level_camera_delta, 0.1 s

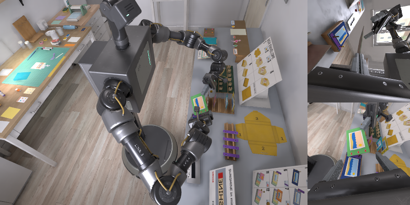R 168 837 532, 23 58 78, 91 -41 4, 98. L 212 854 705, -56 27 -79, -42 -91 -1, 2. Base. Camera 1018, -9 79 61, 99 12 0

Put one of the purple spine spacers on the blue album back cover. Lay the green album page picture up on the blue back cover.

R500501499500500500500 L503500444500499500498 B500500500
